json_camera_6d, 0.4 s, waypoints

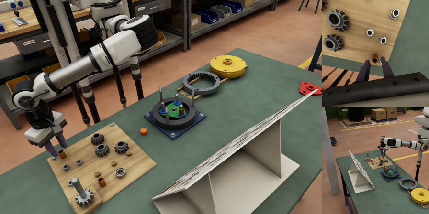R -343 141 739, 9 77 63, -40 60 -69, 31. Base. Camera 591, -8 -77 -63
{"arm": {"position": [-0.343, 0.141, 0.739], "rotation": [0.911, 0.190, -0.365, -0.402, 0.604, -0.689], "gripper": 0.031}, "base": [0.000, 0.000, 0.000]}

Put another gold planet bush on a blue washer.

{"arm": {"position": [-0.341, 0.155, 0.751], "rotation": [0.912, 0.190, -0.364, -0.401, 0.603, -0.689], "gripper": 0.031}, "base": [0.000, 0.000, 0.000]}
